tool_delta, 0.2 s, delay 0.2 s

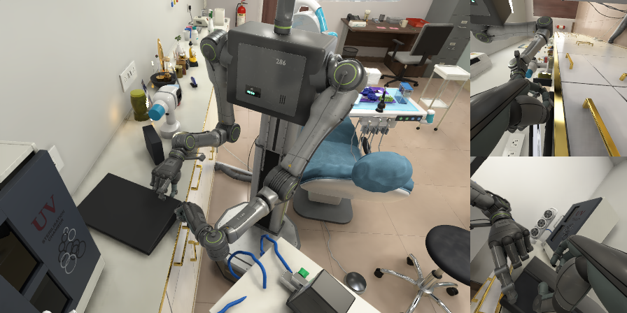R -231 795 687, -17 81 -56, -21 -59 -78, 28, tips 25 23 129, 20 87 129, 7 52 88, -12 48 78, -25 46 71. L -187 858 639, -79 57 23, -3 34 -94, 0, tips 39 -93 112, 31 -127 146, 6 -48 76, -12 -45 70, -26 -44 65. Camera 868, 2 64 77, 100 -4 0

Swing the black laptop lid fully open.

R501514489496501501485t500508492m500499500r500500501l501500500 L510502506496501506500t500500500i522503499m500500500r500500501l500500500
